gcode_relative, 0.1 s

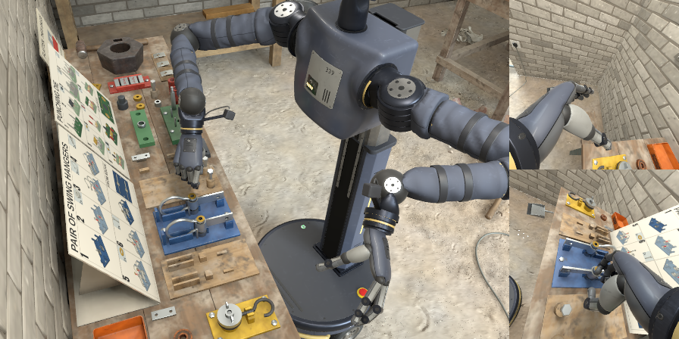R 464 -66 79, -5 2 -100, 61 79 -2, 18, tips 17 24 107, 17 70 107, 6 43 74, -10 41 66, -21 40 59. L 448 483 247, 78 -13 -61, -4 -99 15, 96, tips 15 12 123, 21 -106 124, 4 -106 125, -13 -107 122, -28 -104 102. Base. Camera 864 797 1025, -41 -60 -69, -84 54 3

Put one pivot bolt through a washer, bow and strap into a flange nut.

T1 G91 G1 X-6.0 Y-4.0 Z0.5 A-0.2 B-0.6 C-3.8 S17.8
